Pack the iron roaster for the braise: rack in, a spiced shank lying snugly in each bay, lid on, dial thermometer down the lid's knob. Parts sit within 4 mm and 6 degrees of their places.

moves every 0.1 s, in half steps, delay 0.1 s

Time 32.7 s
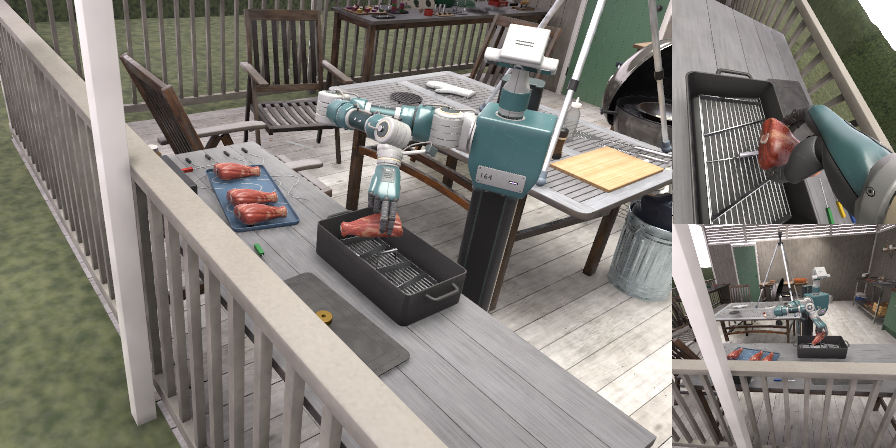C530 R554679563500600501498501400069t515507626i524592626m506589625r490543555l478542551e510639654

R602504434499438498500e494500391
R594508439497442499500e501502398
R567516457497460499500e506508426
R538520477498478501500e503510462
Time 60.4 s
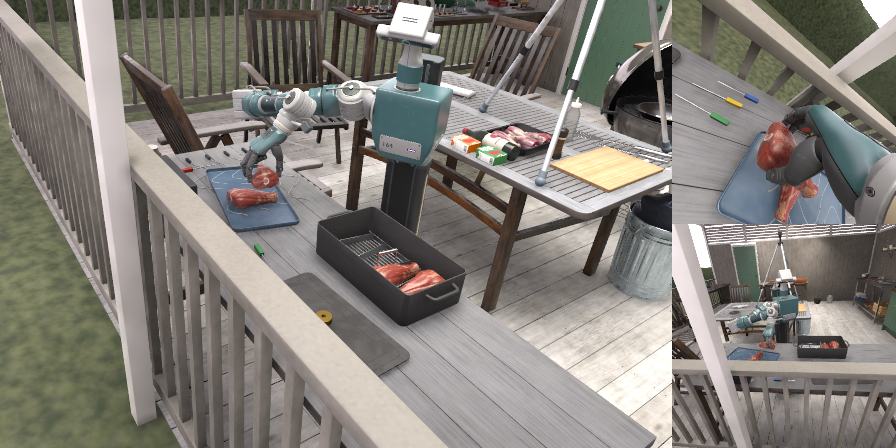C530 R469679616500600500415500448070t515505625i525592625m506587625r490542556l478542551e445656693

R589496414500434500500
R594498417500432500500
R598498424497432499500
R605498434497430499500e516516431
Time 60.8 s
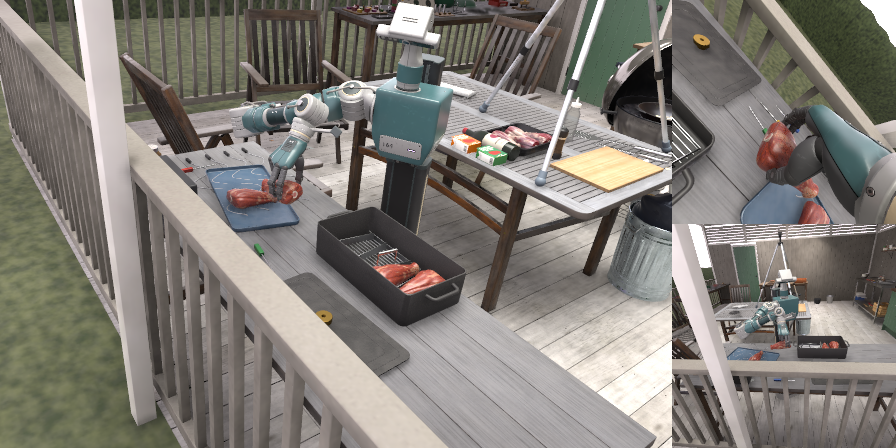C530 R488679598500600500450500413070t515505625i525592625m506587625r490542556l478542551e447663674

R610496445499430498500i497479500m501486498r500501500e519512432
R616496458499430498500e524514431
R621498469499430498500e526516434
R625498478499430498500
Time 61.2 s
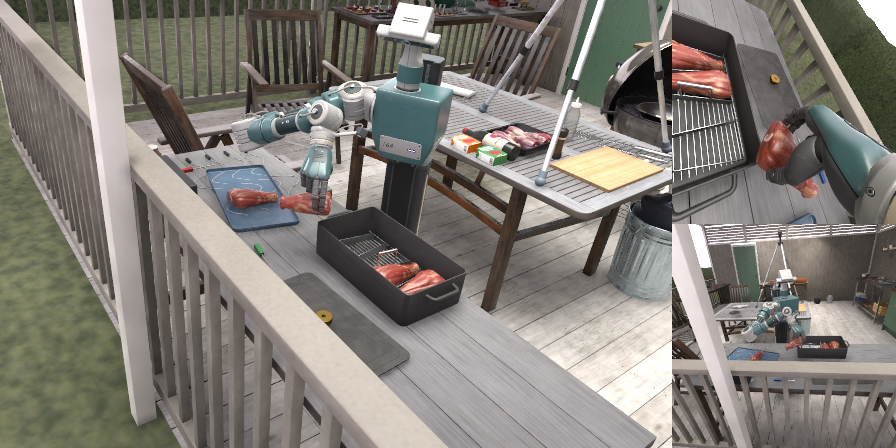C530 R512679588500600500499500400070t515506625i524592625m506588625r490543556l478542551e452666658

R626496483499432498500
R624496484499432498500
R624498484500432500500
R621504486500434500500
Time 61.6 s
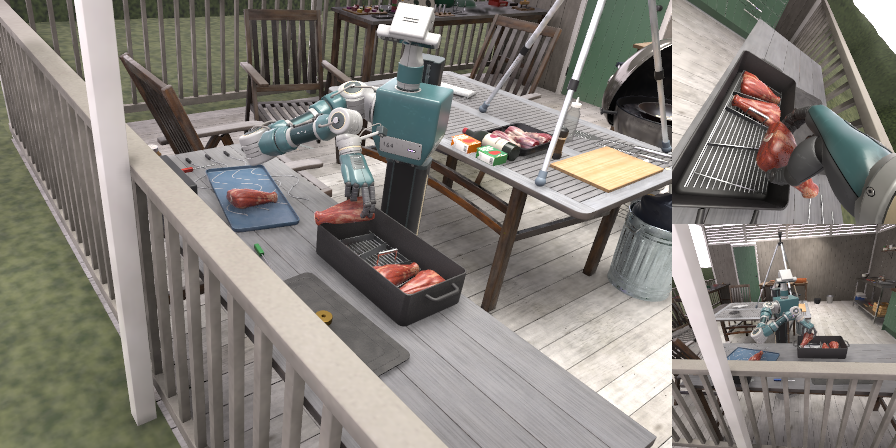C530 R538679584500600500548500412070t515506625i524592625m506588625r490543556l478542551e462668641

R612510487499440498500
R578516491499458498500
R543520495499478498500
R519516499499490498500
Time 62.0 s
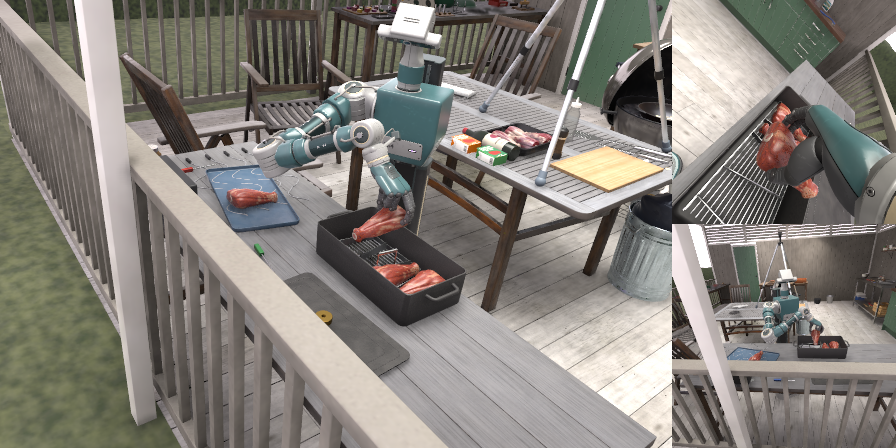C530 R555682581500600500573500432070t515506625i524592625m506588625r490543556l478542551e471670631

R510508501
R506502501498498501500
hold
hold
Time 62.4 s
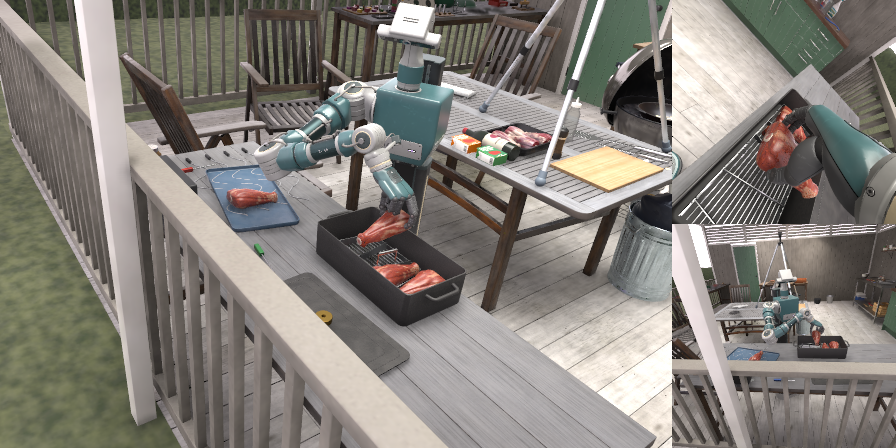C530 R556684581501600500575500434070t515506625i524592625m506588625r490543556l478542551e472671631

hold
hold
hold
R505498504
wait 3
